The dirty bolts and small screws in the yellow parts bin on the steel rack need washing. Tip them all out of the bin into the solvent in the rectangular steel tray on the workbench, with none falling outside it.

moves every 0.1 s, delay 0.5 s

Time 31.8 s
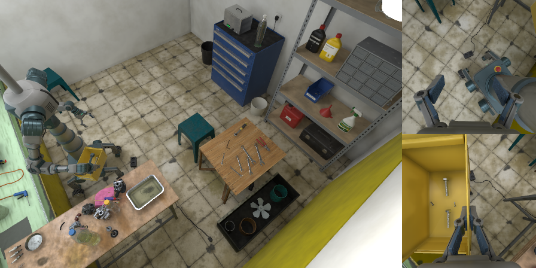C557 R302896437503588547599504487002e221847415 L260895541546588485469501405096e157834537

hold
hold
hold
hold
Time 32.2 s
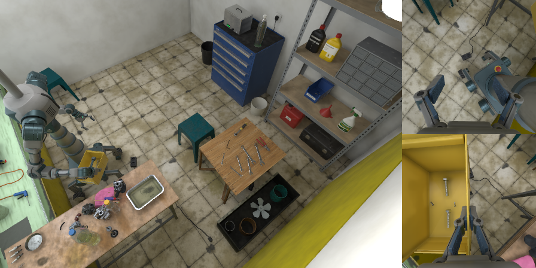C557 R305896433503588547599504487002e223847412 L262895537546588486469501405096e159834534

hold
hold
hold
R496486490500502501500
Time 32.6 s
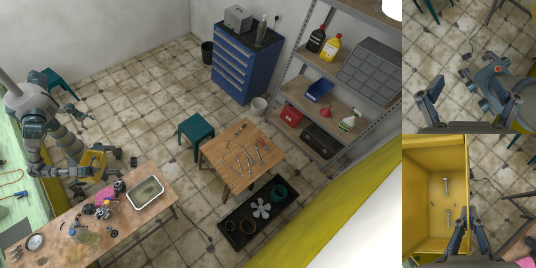C557 R304896434503589546599504487002e223847412 L261895538546587485469500405096e159834534

R493475479500504500500
R496465474499504499500
R501459474498504499500
R511456477496503499500e507487467
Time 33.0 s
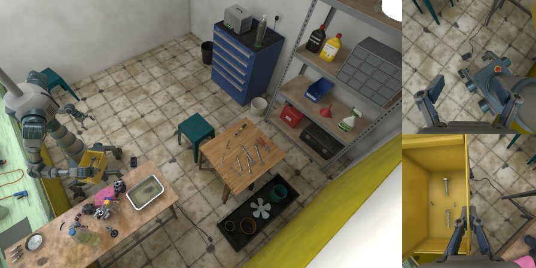C557 R304896433503588547599504487002e223847411 L262895537546587485469500405096e159834533

R519456481494501498500e515481454
R526457486493499497500e525480453
R530459490493498496500e532477455
R534460494493497495500e539481463
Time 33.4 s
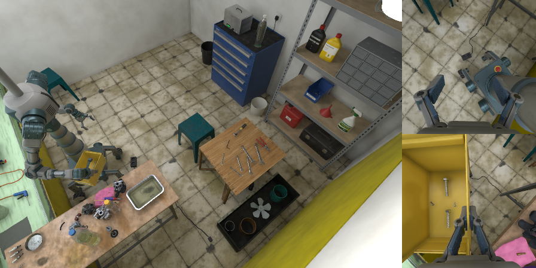C557 R303885424506589545598502482002e220844406 L261895537546587485469500405096e159834533

R537462496493496495500e544479467
R539464498492496495500e547475468
R540466499492496495500e549476475
R542468501492495495500e549479482
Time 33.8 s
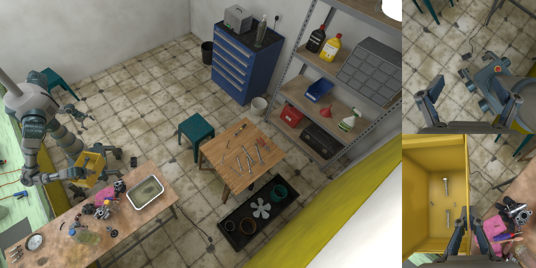C557 R310869416510592537598497480002e227837392 L261895537546587485469500405096e159834533

R543469501492495494500
R543471501491495493500
R544472501491496493500
R545474501491496492500
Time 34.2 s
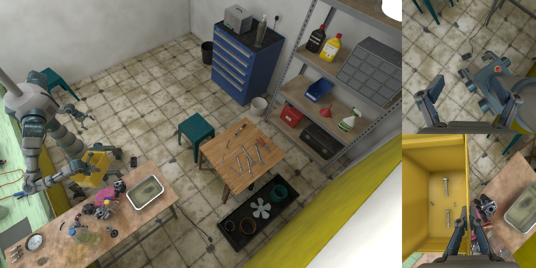C557 R328852413516595525598487488002e251825373 L261895537546587485469500405096e159834533

R546475500491495492500
R547478499491495492500
R547480497490496491500
R544483495491496491500
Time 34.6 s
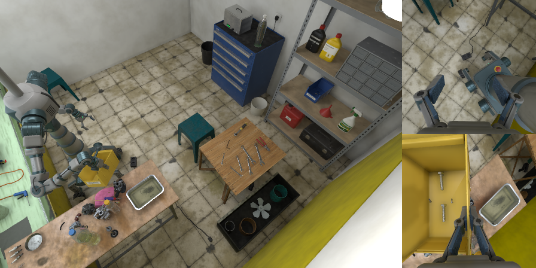C557 R347840413524596513597476498002e272813368 L262895537546587485469500405096e159834533

R539486494492496492500
R533490494493497492500
R527493494494498493500
R515496497496499497500
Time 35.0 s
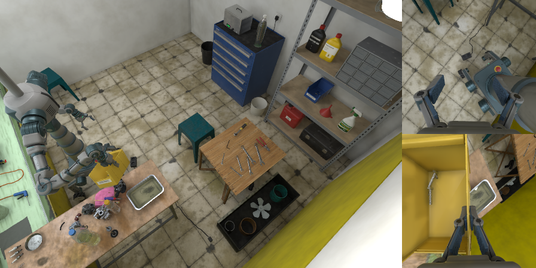C557 R365832412533594502594467507002e285802367 L262895537546587485469500405096e159834533

hold
hold
hold
R498497501499500500500
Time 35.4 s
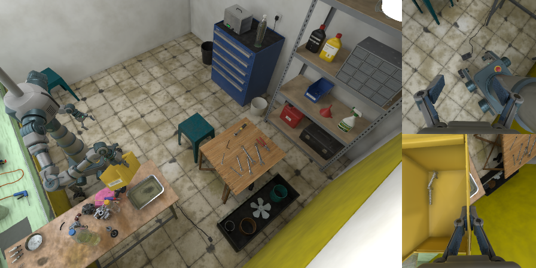C557 R385827408546588491588456517002e296800372 L262895537546588485469500405096e159834533

R501497500498500499500
R513497494495500496500
R527497486492500492500
R536500477490500490500
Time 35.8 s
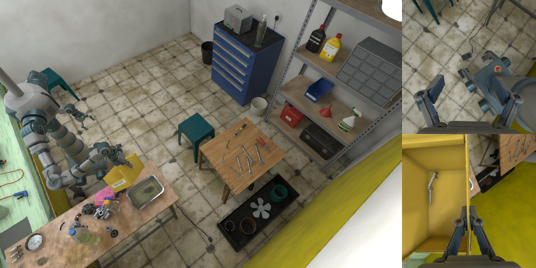C557 R388827408548587489587455519002e297801373 L262895537546588485469500405096e159834533

R538503470488501489500
R535507465488504489500
R530510462488505489500
R525514460487506490500
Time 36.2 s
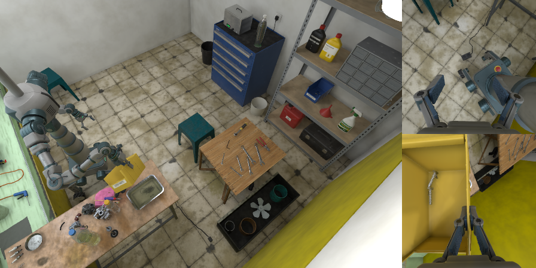C557 R392827406552584484585452521002e299802375 L262895537546587485469500405096e159834533

R519517460487508490500
R511517467487508491500
R504515477487506491500
R497509493488504492500e497510504
